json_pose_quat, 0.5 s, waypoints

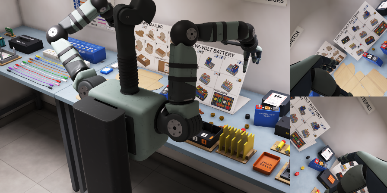R 531 -222 385, 0 0 -100, 100 0 0, 81, tips 13 -11 103, 20 89 104, 5 90 105, -9 34 56. L 434 359 400, 0 0 -100, -100 0 0, 81, tips 13 10 103, 18 -89 104, 3 -89 105, -11 -90 102. Base. Camera -819 -830 1087, 65 57 -50, 63 -77 -6
{"right": {"position": [0.531, -0.222, 0.385], "rotation": [0.000, -0.706, -0.708, 0.002], "gripper": 0.081, "thumb": [0.013, -0.011, 0.103], "index": [0.020, 0.089, 0.104], "middle": [0.005, 0.090, 0.105], "ring": [-0.009, 0.034, 0.056]}, "left": {"position": [0.434, 0.359, 0.400], "rotation": [0.001, 0.707, -0.707, 0.000], "gripper": 0.081, "thumb": [0.013, 0.010, 0.103], "index": [0.018, -0.089, 0.104], "middle": [0.003, -0.089, 0.105], "ring": [-0.011, -0.090, 0.102]}, "base": [0.000, 0.000, 0.000]}

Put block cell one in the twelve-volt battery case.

{"right": {"position": [0.544, -0.157, 0.310], "rotation": [0.018, -0.515, -0.851, 0.101], "thumb": [0.013, -0.010, 0.103], "index": [0.019, 0.089, 0.104]}, "left": {"position": [0.435, 0.359, 0.400], "rotation": [0.000, 0.707, -0.707, 0.000]}}
